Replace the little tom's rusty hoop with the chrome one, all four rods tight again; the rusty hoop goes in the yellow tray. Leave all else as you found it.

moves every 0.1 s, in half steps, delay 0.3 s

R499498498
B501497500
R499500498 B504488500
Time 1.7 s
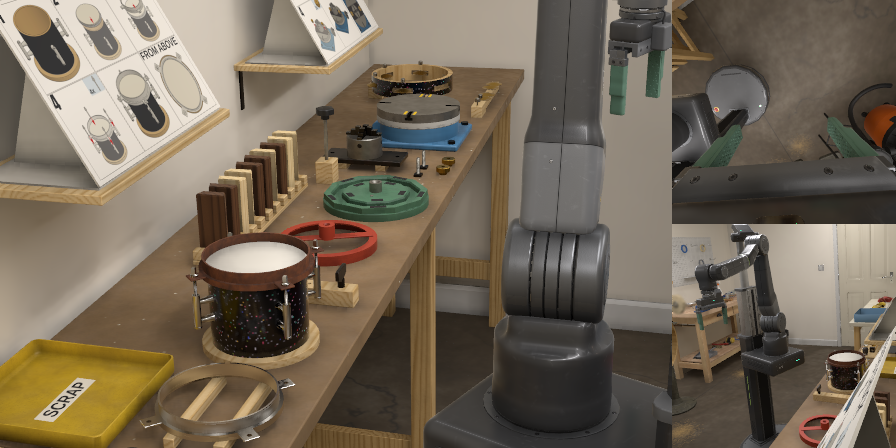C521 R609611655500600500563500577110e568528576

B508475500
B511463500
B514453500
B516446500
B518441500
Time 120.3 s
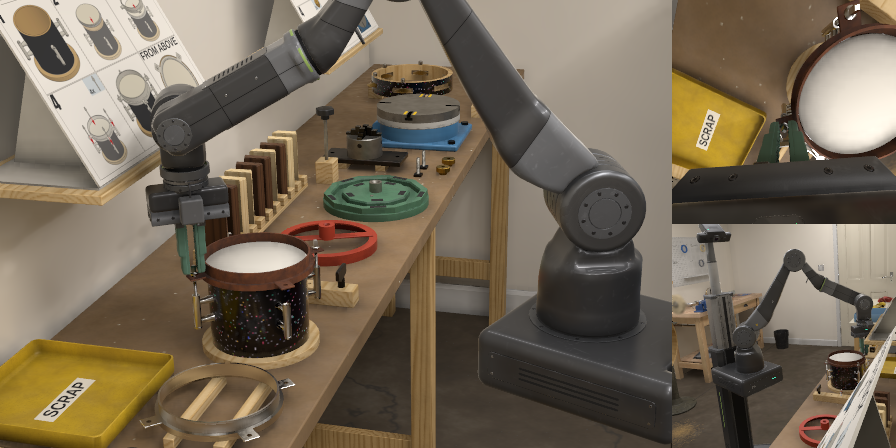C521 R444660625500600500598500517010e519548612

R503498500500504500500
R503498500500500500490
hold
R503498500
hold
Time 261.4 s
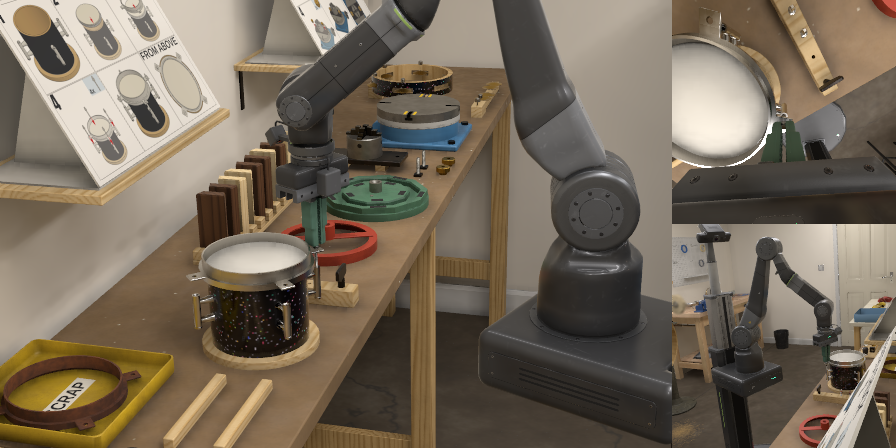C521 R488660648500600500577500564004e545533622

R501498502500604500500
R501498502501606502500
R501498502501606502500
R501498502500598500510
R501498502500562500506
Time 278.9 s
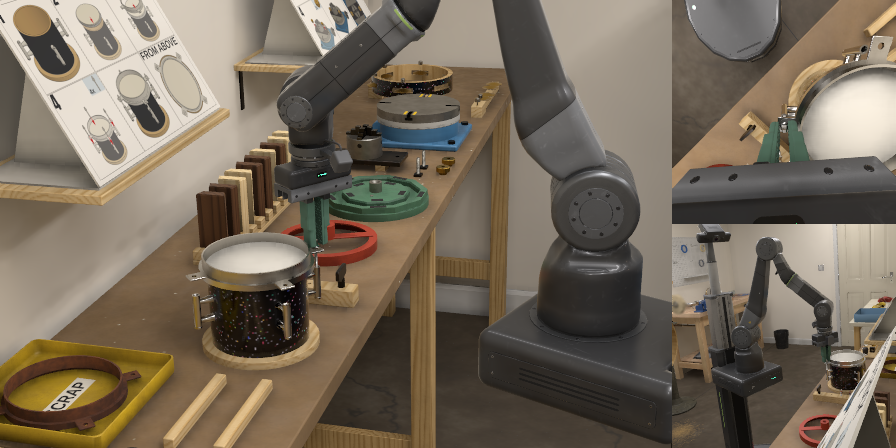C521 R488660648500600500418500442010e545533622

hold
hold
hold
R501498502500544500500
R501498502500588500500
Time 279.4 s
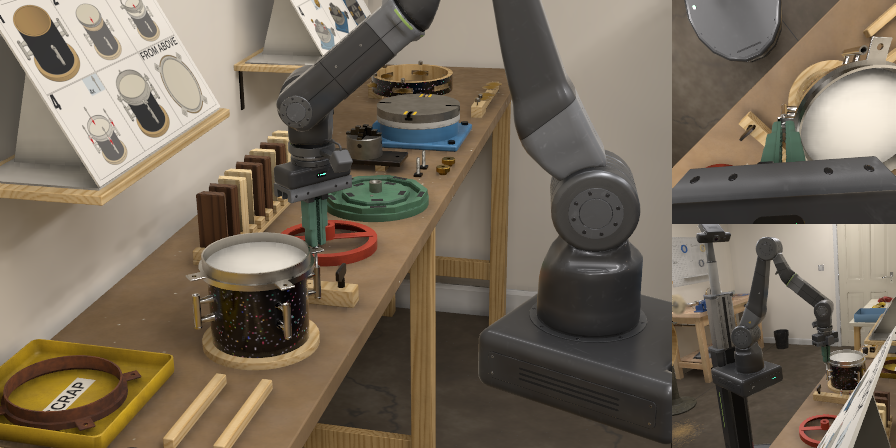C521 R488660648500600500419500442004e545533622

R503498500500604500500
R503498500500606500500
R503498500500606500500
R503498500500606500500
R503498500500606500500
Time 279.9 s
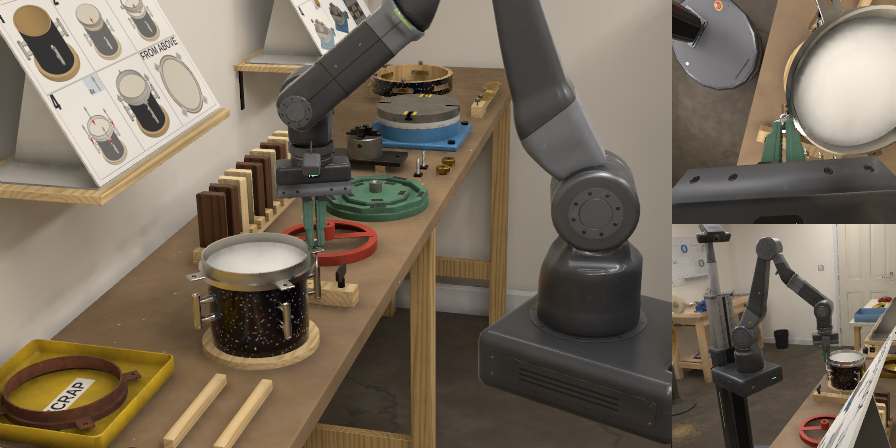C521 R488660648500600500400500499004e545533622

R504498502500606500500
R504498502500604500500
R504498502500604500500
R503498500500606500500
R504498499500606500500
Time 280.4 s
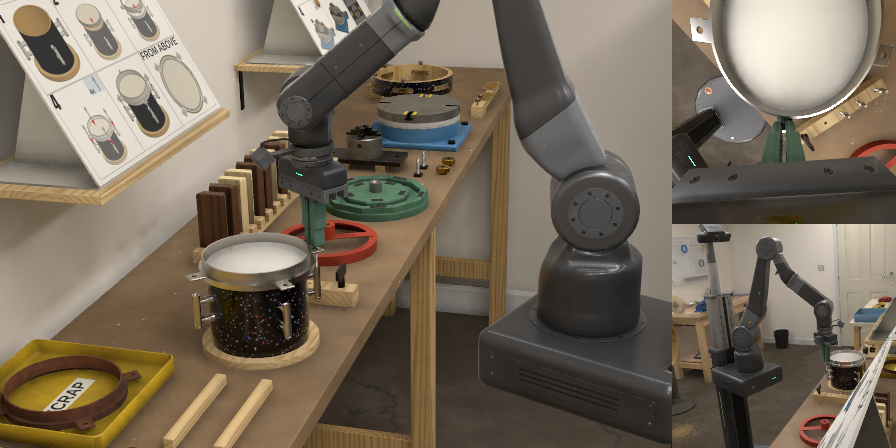C521 R488660648500600500444500583004e545533622

R504498499500606500500
R504498499500606500500
R504498499499606498500
R504498499498606501500
R504498499498606501500
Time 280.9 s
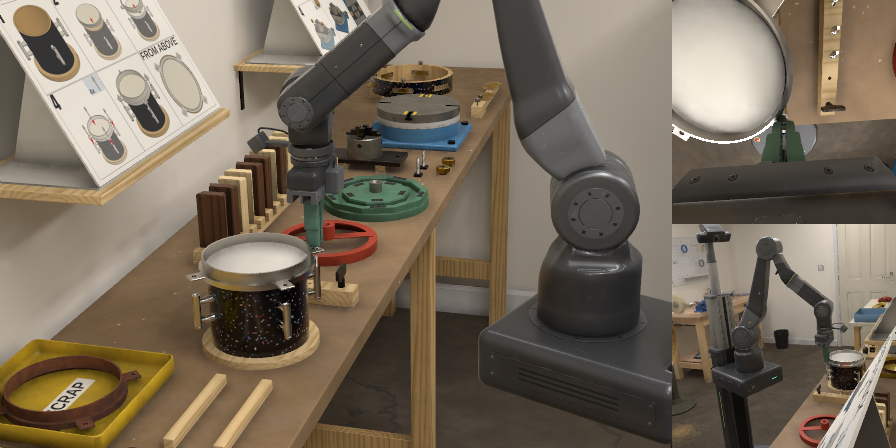C521 R488660648500600501537500593004e545533622

R504498499500606500500
R504498499499606498500
R503498497500606500500
R503498497500606500500
R503498497500604500500
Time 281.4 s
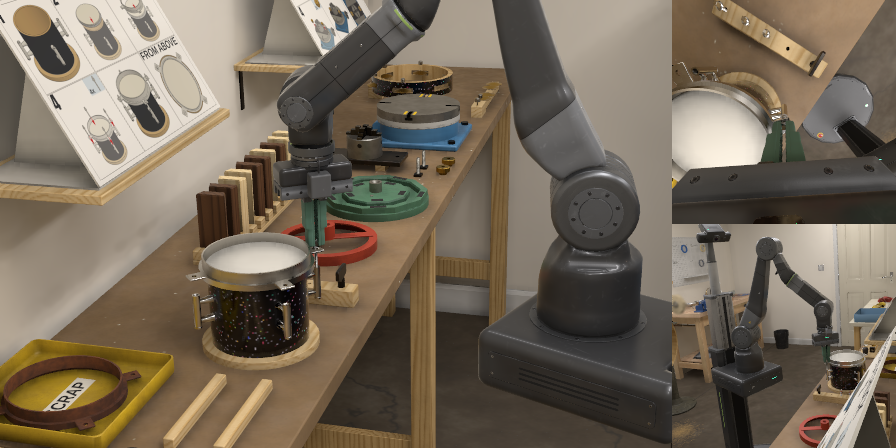C521 R488660648500600501598500520004e545533622

R503498497498604501500
R502498499498598501510
R502498499500564500506
hold
hold
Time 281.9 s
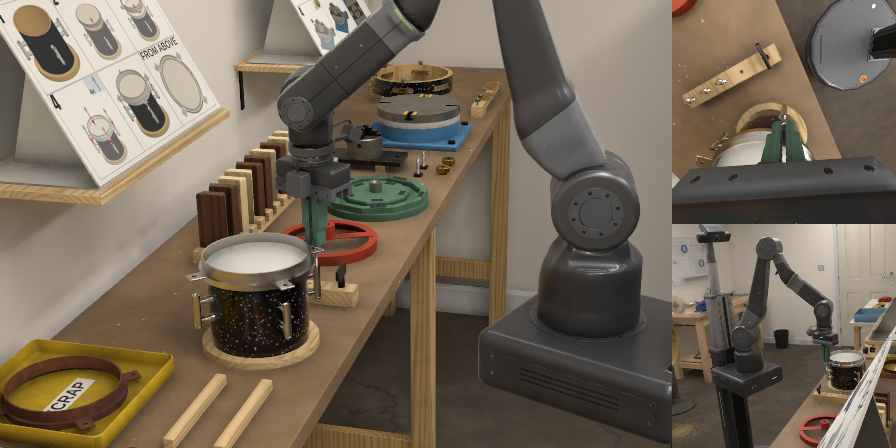C521 R488660648500600500572500431004e545533622

hold
R503500500
R503500500500492500500
R503500500500456500500
R500498500500418500500
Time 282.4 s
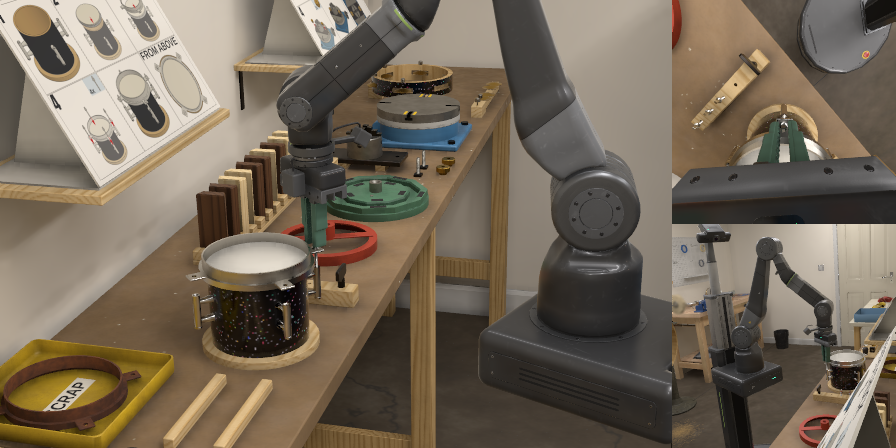C521 R488660648500600500558500418010e545533622

R500498500500398500500
R503498500500394500500
R503500500500394500500
R503500500500396500500
R502500499500396500500
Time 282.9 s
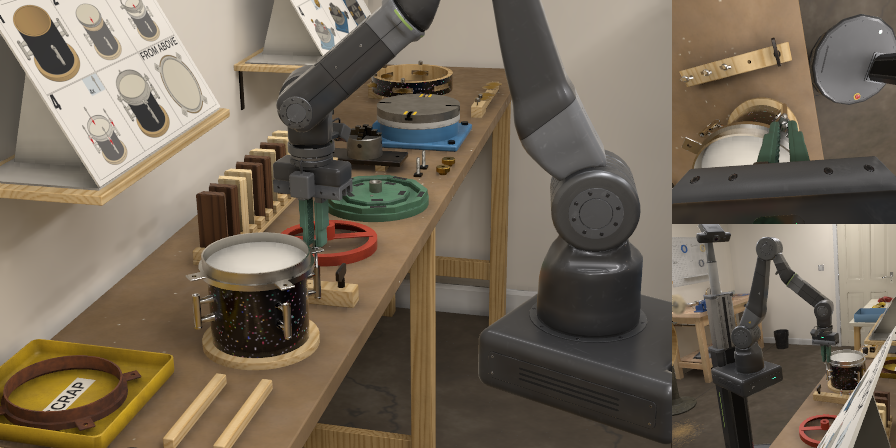C521 R488660648500600501594500466010e545533622

R502498499500394500500
R501498502500394500500
R501498502500394500500
R503500500499394498500
R502500499500394500500
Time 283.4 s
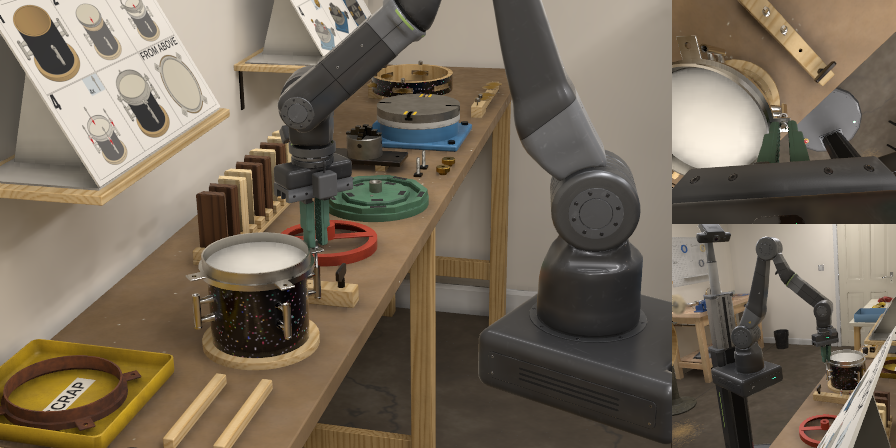C521 R488660648500600501581500559010e545533622

R502498499500394500500
R503498500500394500500
R501498502500396500500
R501500502500402500500
R502500499500438500500
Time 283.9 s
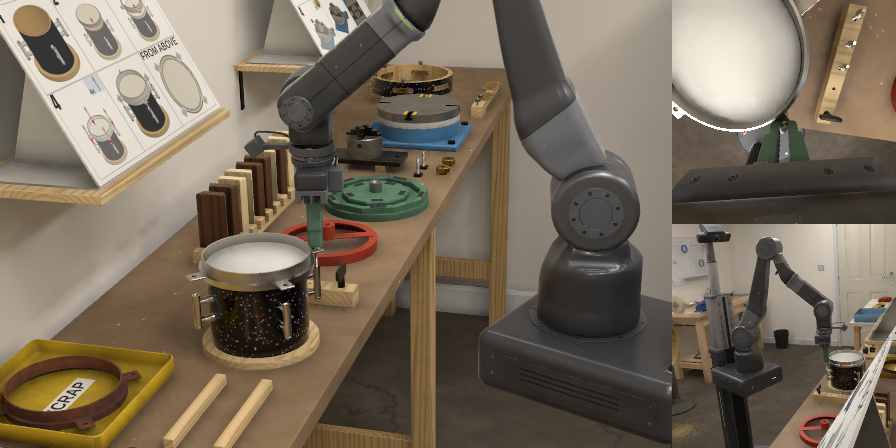C521 R488660648500600500495500600010e545533622

R502500499500478500500
R503498500
R503498500500500500490
hold
hold
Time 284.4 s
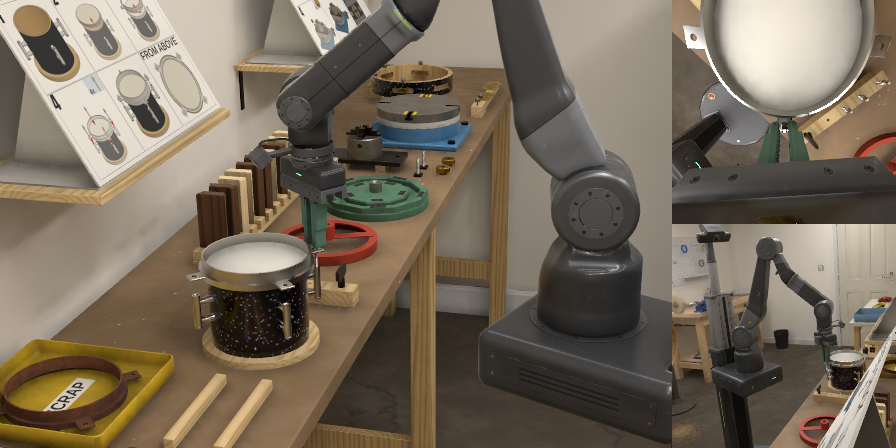C521 R488660648500600500442500582010e545533622

hold
R503500500500508500500
R503500500500544500500
R503500500500582500500
R503500500500602500500
R503500500500606500500
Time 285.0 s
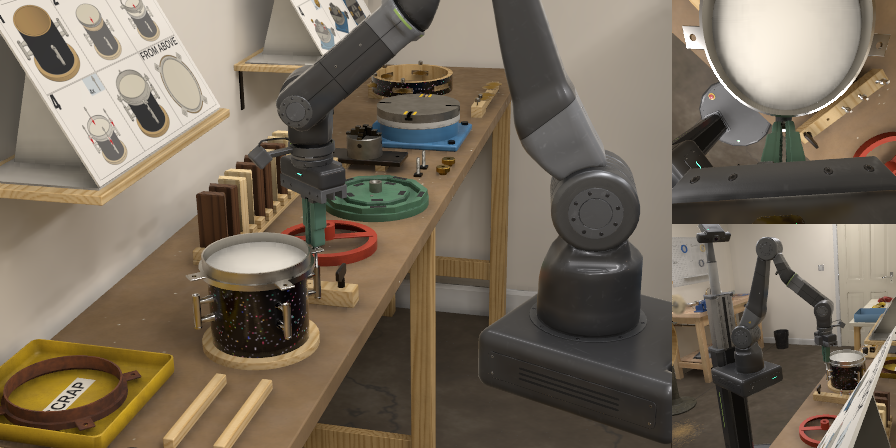C521 R488660648500600500444500583004e545533622

R503500500500606500500
R503500500500604500500
R503500500500604500500
R503500500500606500500
R503500500500606500500
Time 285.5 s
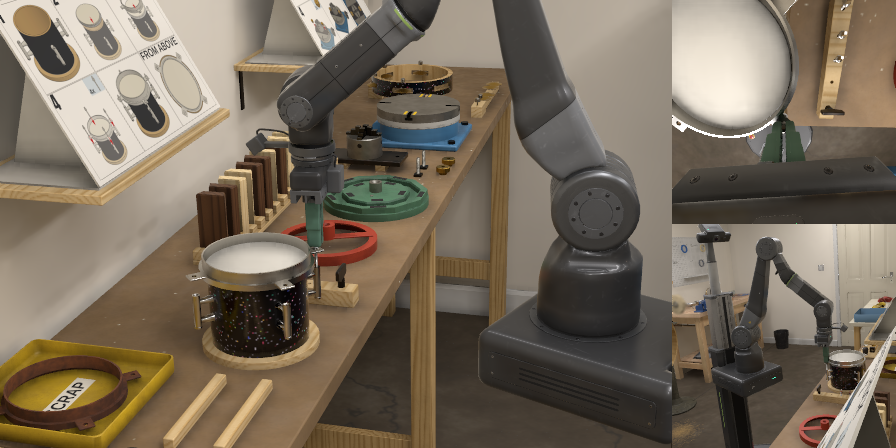C521 R488660648500600500529500596004e545533622

R503500500500598500500
R503500500500562500500
R503500500500524500500
hold
hold
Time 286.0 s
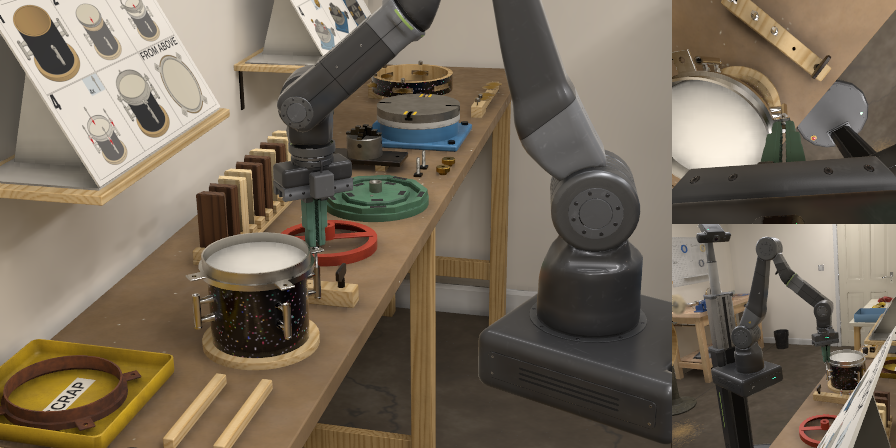C521 R488660648500600500595500532004e545533622

R503500500500500500510
R503500500500500500506
hold
hold
hold
hold
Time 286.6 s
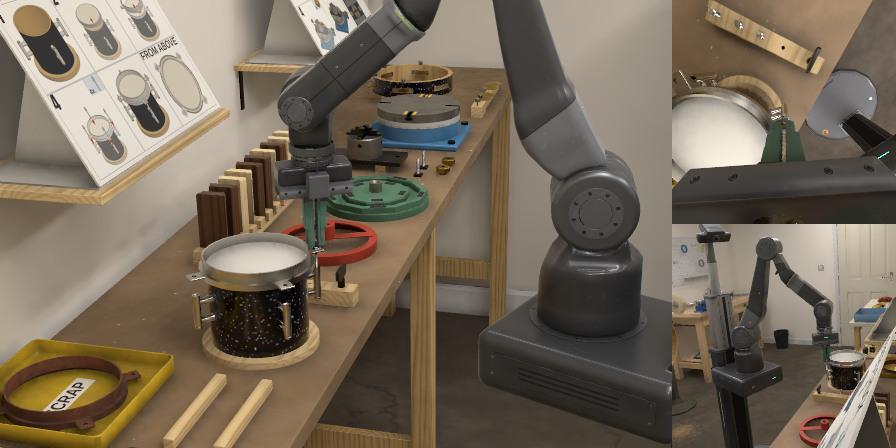C521 R488660648500600500598500522008e545533622

hold
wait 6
R500488500
R500474503500498500500
R495464510500486500500
R488464520500472500500
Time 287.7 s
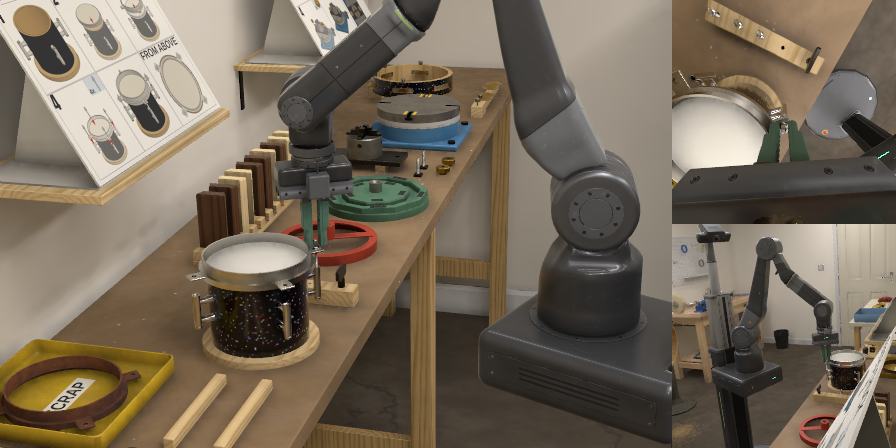C521 R488660648500600500598500522010e545533622

R476478536500464500500
R465492551500462500500
R458500559500464500500
R456500559500464500500
R457498558500462500500
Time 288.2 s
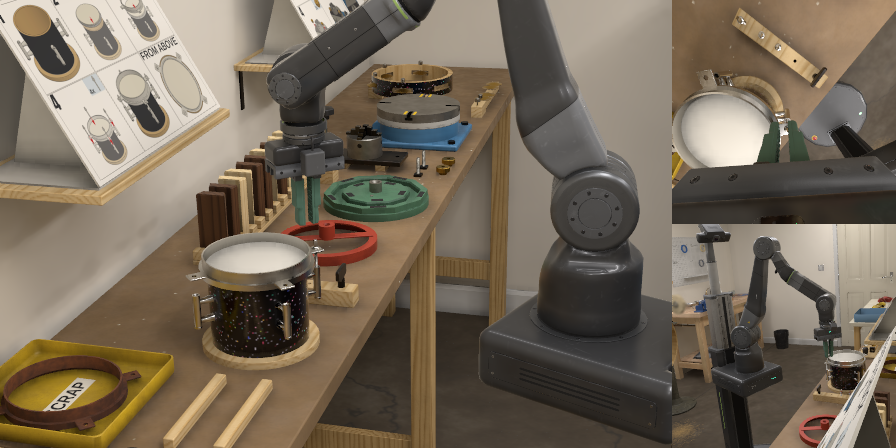C521 R484653654500600500591500542010e547533623

R458498559500462500500
R460500558501462502500
R462506554501464502500
R468518546500464500500
R476532536500462500500
